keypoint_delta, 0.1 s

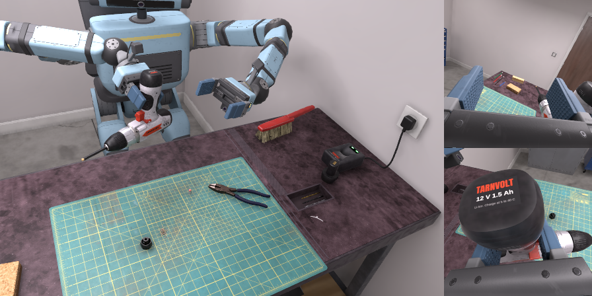R -150 521 815, 64 43 -64, -64 -16 -75, 52. L 26 462 743, -65 -23 -72, -71 -14 69, 94. Camera 1712, 6 64 77, 100 -9 0

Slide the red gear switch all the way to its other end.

R481460517509497524538499528 L476510494482508561443485527
